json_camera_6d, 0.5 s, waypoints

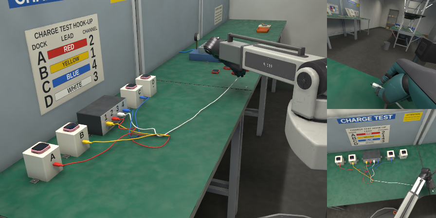R 389 -173 1689, 23 65 73, 92 9 -38, 0, tips 16 42 122, 16 60 122, 6 33 72, -8 29 65, -17 31 57. Base. Camera 590, -3 -92 -40
{"arm": {"position": [0.389, -0.173, 1.689], "rotation": [0.309, -0.758, 0.574, 0.922, 0.090, -0.377], "gripper": 0.000, "thumb": [0.016, 0.042, 0.122], "index": [0.016, 0.060, 0.122], "middle": [0.006, 0.033, 0.072], "ring": [-0.008, 0.029, 0.065], "little": [-0.017, 0.031, 0.057]}, "base": [0.000, 0.000, 0.000]}

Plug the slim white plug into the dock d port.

{"arm": {"position": [0.345, -0.166, 1.676], "rotation": [0.220, -0.661, 0.717, 0.973, 0.203, -0.112], "gripper": 0.000, "thumb": [0.017, 0.050, 0.119], "index": [0.017, 0.052, 0.120], "middle": [0.007, 0.032, 0.071], "ring": [-0.008, 0.029, 0.064], "little": [-0.016, 0.031, 0.057]}, "base": [0.000, 0.000, 0.000]}
